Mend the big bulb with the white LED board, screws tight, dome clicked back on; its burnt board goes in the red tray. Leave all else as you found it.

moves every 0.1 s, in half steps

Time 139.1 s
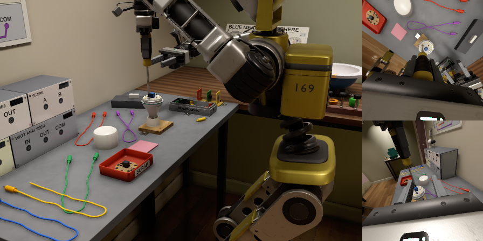C521 R476567571439509421421498561046e581554620 L471555544500600500508500600032e484501473

L500502500500606500500
L500502500500606500500
L500502500500608500500e490512498
L500502500500608500500
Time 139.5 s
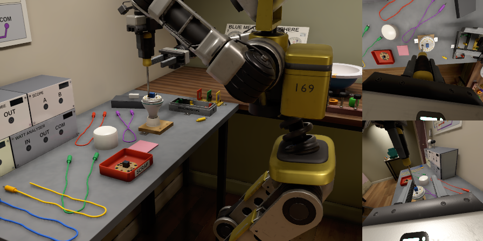C521 R476567571439509421421498561046e581554620 L471555544500600501577499564032e481505472

L500502500500606500500
L500502500500606500500
L500502500500606500500
L500502500500608500500e491514500
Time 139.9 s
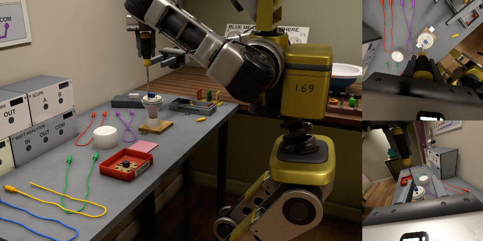C521 R476567571439509421421498561046e581554620 L471555544501600501600500490032e478509472

L499502498500608500500
L499502498500606500500
L499502498500606500500
L499502498500608500500
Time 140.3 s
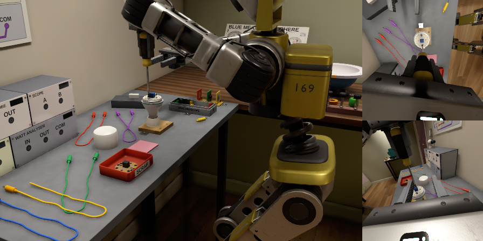C521 R476567571439509421421498561046e581553620 L471555544501600501562500422032e476512473

L499502498500608500500
L499502498500606500500
L500502500498606501500
L500502500498608501500e500508504
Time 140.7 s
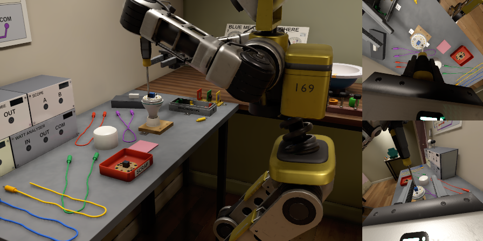C521 R476567571439509421421498561046e581553620 L471555544501600500487500401032e475516473

L499502498500608500500
L499502498500606500500
L499502498500606500500
L499502498498600501500
